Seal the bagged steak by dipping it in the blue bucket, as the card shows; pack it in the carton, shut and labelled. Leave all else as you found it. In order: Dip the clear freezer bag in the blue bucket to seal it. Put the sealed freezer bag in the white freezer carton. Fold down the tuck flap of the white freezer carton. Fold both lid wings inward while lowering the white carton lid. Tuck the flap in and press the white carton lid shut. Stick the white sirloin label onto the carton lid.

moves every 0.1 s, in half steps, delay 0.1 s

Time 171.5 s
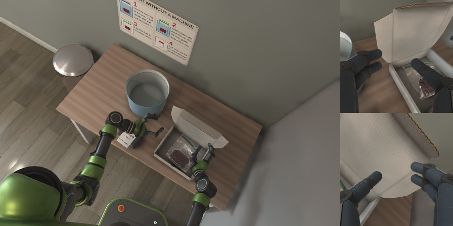C566 R582812337533520592569428490047t500467646i512532647m488532647e536772209 L523809368584537539542500409047t500533645i512469646m488469646e446772280

R529502471503494544500 L513510505502502499500
R530502473500496543500 L513510505
R531504475500496543500 L513510505501502497500
R531504476498496544500 L513510505
R534504477498496544500 L513510505501504497500
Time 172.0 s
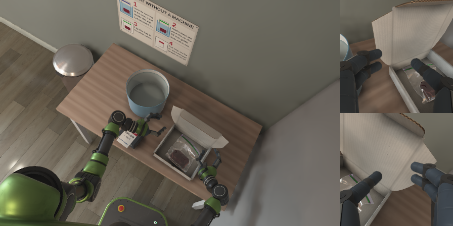C566 R589813331521527594589455493047t500467646i512532647m488532647e536773214 L526812370585536538541500409047t500533645i512469646m488469646e447771284

R534504477498494544500 L511510506
R534506477498496544500 L511510506
R532506478498496544500 L508508503500502500500
R530504477498496542500
R521502483499496529500
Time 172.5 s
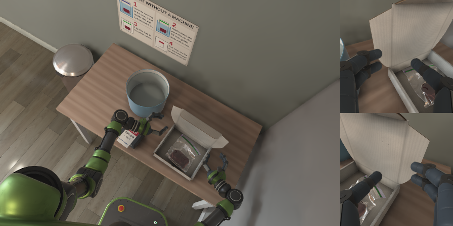C566 R596814326508533594599487496047t500467646i512532647m488532647e542774222 L528814371586535537539500408047t500533645i512469646m488469646e449770288

R511500491500498515500 L499498498
hold
R499498498
hold
hold
hold
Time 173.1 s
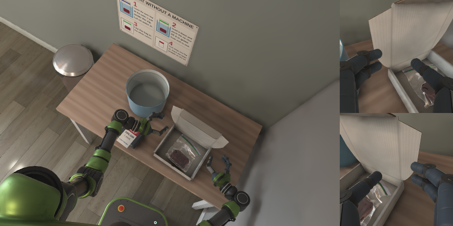C566 R598815324502534594600500498047t500467646i512532647m488532647e546774224 L529815371586535536539500408047t500533645i512469646m488469646e449770288

R518500523500498500500 L514500524500502500500
R535500548499496498500 L528502553499504498500
R550500568499494498500 L539502575
R550502570497494499500 L540504577500504500500
R545502562 L537502565
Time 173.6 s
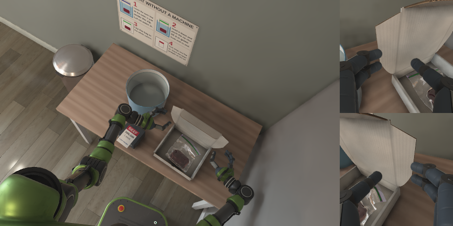C566 R604815332500534594600500500047t500467646i512532647m488532647e553773230 L534815380588534535537500407047t500533645i512469646m488469646e453766299

R533500549500498500500 L531500550
R525498540 L526498537
R519498531t500504500i500496500m500495500 L521498530t500496500i500504500m500504500
R510498524t500505500i500495500m500494500 L516498517500500500500t500495500
R500498515t500505500i500495500 L513498505i500504500m500504500
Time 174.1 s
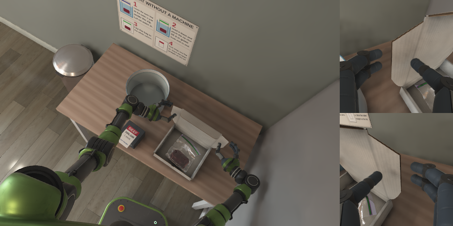C566 R612816343499534594600500501044t500469646i512530647m488530647e565770239 L541816391588534534536500407044t500532645i512470646m488470646e459756316

R492500507t500505500i500495500m500494500 L509498496t500495500i500504500m500504500
R491498504t500505500i500495500m500494500 L508496493t500495500i500504500m500504500
R492498501t500505500i500495500m500494500 Lt500495500i500504500m500504500
Rt500505500i500495500m500494500 Lt500495500i500504500m500504500
Rt500505500i500495500m500494500 Lt500495500i500504500m500504500
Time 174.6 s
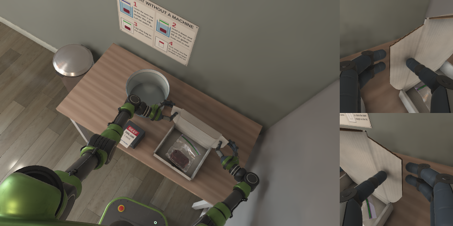C566 R611816345499534594600500501029t500476646i512523647m488521647e565770240 L543816391588534534536500407031t500524645i512476646m488476646e461754318

Rt500505500i500495500m500494500 Lt500495500i500504500m500504500
Rt500505500i500495500m500494500 Lt500495500i500504500m500504500
Rt500505500i500495500m500494500 Lt500495500i500504500m500504500
Rt500499500i500495500m500498499 Lt500495500i500504500m500504500
Rt500499500i500495500m500499499 Lt500495500i500504500m500504500
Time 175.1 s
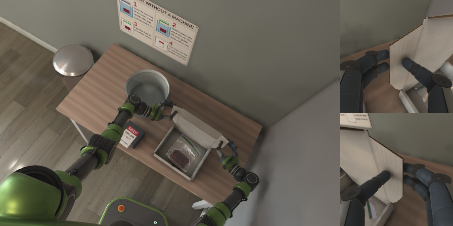C566 R611816345499534594600500502016t500482646i512516647m488515648e565770240 L543816391588534534536500407018t500517645i512481646m488481646e461754318

Ri500495500 Lt500501500i500504500m500499500
Ri500495500 Lt500501500i500504500m500499500
Ri500495500 Li500504500
Ri500495500 Li500504500
Ri500494500 Li500504500
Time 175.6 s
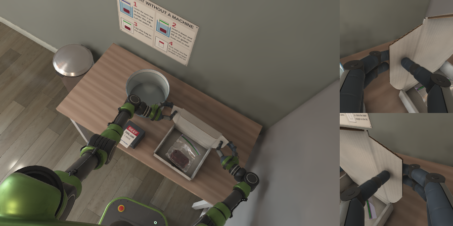C566 R611816345499534594600500501014t500481646i512509647m488515647e565770240 L543816391588534534536500407016t500516646i512487646m488481646e461754318

Rt500505499i500498499m500496499 Li500504500
Rt500511496i500494497m500492497 Lt500497499i500501500m500502500
Rt500516493i500491494m500487495 Lt500491496i500505497m500506498
Rt500516493i500490494 Lt500486494i500509496m500511497
Ri500489495m500488496 Lt500486494i500511495m500511496
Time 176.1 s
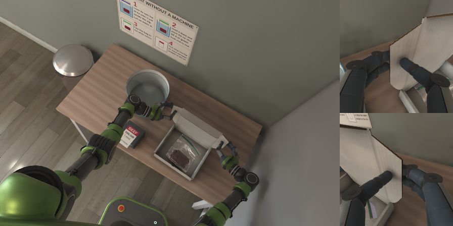C566 R611816345498534594600500502005t500486644i512505646m488511646e565770240 L543816391588534534536500407009t500513644i512490646m488483646e461754318

Rt500511496m500490496 Li500511496m500510497
Lt500490496
Li500511496m500509497
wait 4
R497496499 L497498497
hold
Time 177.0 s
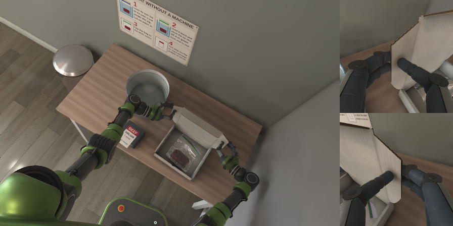C566 R611816345498534594600500502003t500487643i512505646m488510645e565770241 L543816391588534533535500406004t500510643i512492646m488486645e461754318

hold
hold
R486498486500510500500 L492498481500488500500i500511495m500509497
R472498475500522500500 L486498467500478500500
R460498467500528500500 L484498450500472500500
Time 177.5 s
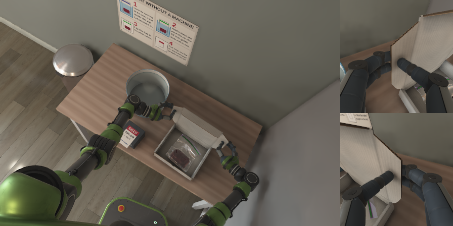C566 R610816345499534594600500501003t500487643i512505646m488510646e564770240 L542816391587534534537500407004t500510643i512492646m488486645e461755316

R454496467502530499500i500489495m500489496 L484500444502470499500
R449498476502530499500 L494500444501470497500t500491497m500511495
R448502484502530499500 L503502445501470497500
R447506487503524501500t500506498i500488494m500487494 L508504447501476497500t500494499i500512495m500512495
R447508487503520501500t500504499 L510508444501480497500t500496499i500513494
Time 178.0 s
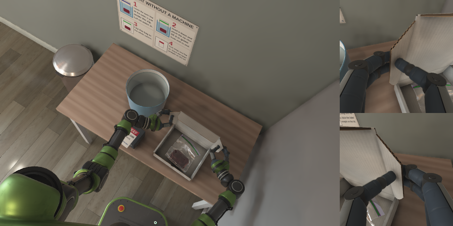C566 R602816339520534592598499479000t500492642i512505646m488510646e548774227 L540816381578534553556500417000t500505642i512492646m488487645e453769291

R446510485504514498500i500487494m500490496 L508510445503486497500m500509497
R446512485504510498500t500506498i500487493m500492497 L506514446503490497500t500494498m500506498
R449514486504506498500m500494498 L507516448503494497500t500494497
R451518486504504498500 L506518450503496497500t500493497m500504499
R458522481504502498500m500496498 L498522453503498497500t500492496m500503499
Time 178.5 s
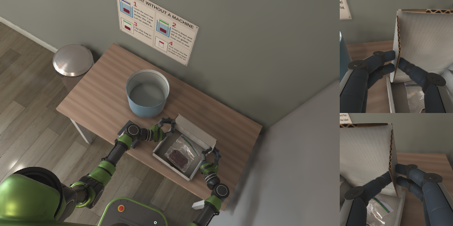C566 R592817336531532590595500468000t500489643i512505645m488505644e539773217 L541817370572531562565500424000t500508644i512491646m488491644e449772278

R462526475506500498500i500488495m500497498 L490528454503500497500i500513495m500502500
R464532471 L486532456503502497500
R466534471504496498500 L484534457503504497500
R469536472504494498500 L484536461503506497500
R472538473504494498500t500508496m500498499 L485538463503506497500
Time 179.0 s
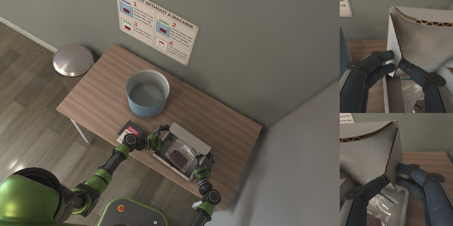C566 R585822330533528590594500466000t500489644i512508646m488505644e535773211 L538822362572527564567500426001t500508644i512489646m488492644e446773271

R474540474504494498500 L486540467503506497500
R476542473504494498500 L486540467503506497500
R477544475506494498500 L487542469505508496500
R478544479506492498500i500483493 L490544470505508496500m500501499
R481546480506492498500 L491544473505508496500i500517493
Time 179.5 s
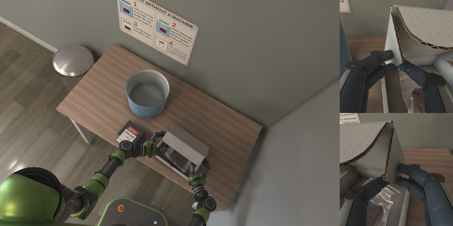C566 R581830324531523592595500468000t500490644i512509646m488505644e533772210 L534830355574522563565499424001t500508644i512487647m488492644e444774269

R481546480506492498500 L492546475505508496500m500500499
R484548481506492498500 L493546477505508496500
R485548485506492498500 L494548479505508496500
R488548486506492498500i500482492m500498500 L494548481505510496500t500493497m500504499
R490548487506492498500 L491546484
